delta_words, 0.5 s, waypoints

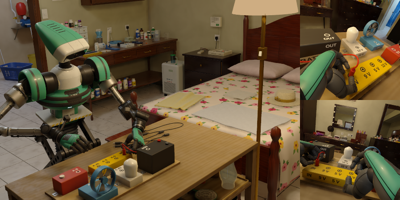R -309 721 1527, 70 72 -2, 52 -52 -68, 12, tips 17 28 106, 18 66 108, 6 43 74, -10 40 66, -21 39 60. L -156 760 1573, -64 65 -40, -51 3 86, 12, tips 17 -28 107, 17 -66 108, 6 -44 74, -10 -40 66, -22 -39 59. Camera 815, -1 31 95, 100 5 0

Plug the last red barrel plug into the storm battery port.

R right 0 open 1t500499500i500500500m500500500r500500500l501500499 L right 39 up 56 away 44 tipaway 2 tipright 2 open 1t500500500i500500500m500500500r500500500l501500499
